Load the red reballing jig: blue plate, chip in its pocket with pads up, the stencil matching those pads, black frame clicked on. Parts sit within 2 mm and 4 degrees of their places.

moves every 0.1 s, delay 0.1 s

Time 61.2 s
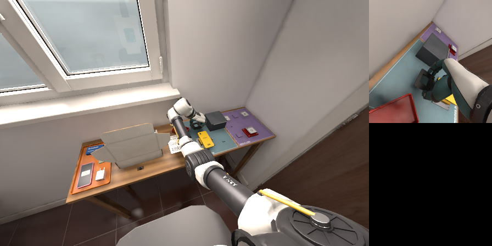C546 R523650391500600500594500534052t515514624i524581625m506580625r490542556l478541551e515610303

R502498498500483500500
R502497498501481500500
R502496497501481500500
R503495494500481500500
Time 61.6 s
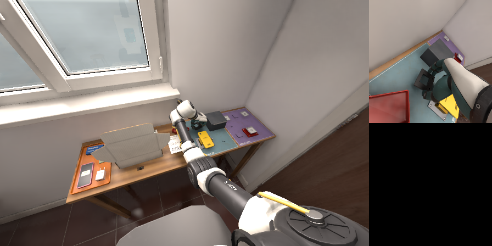C545 R524650391500600500583500556052t515514624i524581625m506580625r490542556l478541551e518616298

R504493492500481500500
R504492491500481500500
R504492491500481500500
R504492491500481500500
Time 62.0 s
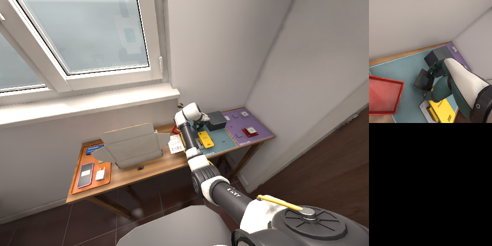C545 R525647388500600500564500577052t515514624i524581625m506580625r490542556l478541551e522622293

R504492491500481500500
R504492491500481500500
R504492491500482500500
R506493491500481500500
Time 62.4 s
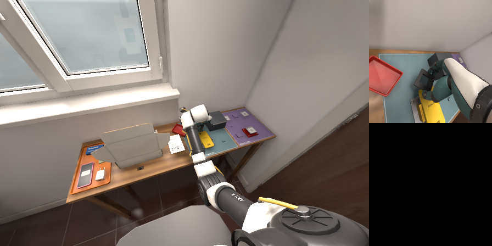C545 R527645385500600500540500592052t515514624i524581625m506580625r490542556l478541551e528626288

R508494491500481500500
R512495490500481500500
R514496489500481500500
R517498489500481500500
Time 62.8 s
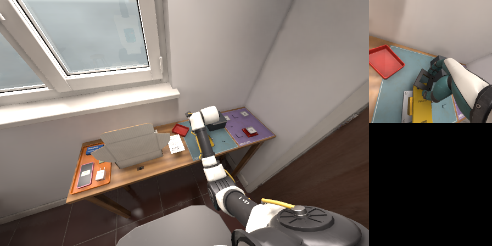C545 R531643381500600500512500599052t515514624i524581625m506580625r490542556l478541551e538629285

R519500489500481500500
R520500489500482501500
R519500488500482501500
R519499488500481500500
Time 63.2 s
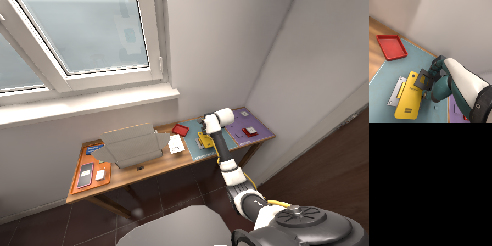C545 R539643377500600500484500599052t515514624i524581625m506580625r490542556l478541551e557629282

R520500489500481500500
R520500489500481501500
R520500489500481501500
R520500490500481501500
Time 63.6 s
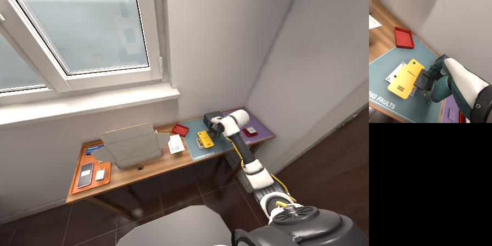C545 R547644372500600500457500590052t515514624i524581625m506580625r490542556l478541551e580621278

R521501491500481500500
R521502495500481500500t499509500r500501499
R522504498500481500500
R523506502500481501500
